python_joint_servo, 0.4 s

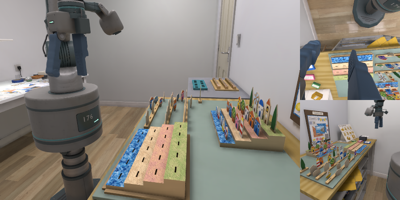R joints 33 10 114 0 57 -27, 404 -240 265, -1 0 -100, 10 99 0, 69. Torso joints 170. Base. Camera 822 -616 335, -45 85 -29, 89 46 -3
arm.servo_j([0.570, 0.174, 1.984, -0.002, 0.986, -0.465])
arm.gripper.move(0.069)
torso.move(0.170)
base.move(0.000, 0.000, 0.000)

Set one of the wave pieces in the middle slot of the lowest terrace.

arm.servo_j([0.370, 0.116, 2.106, 0.002, 0.915, 0.034])
arm.gripper.move(0.014)
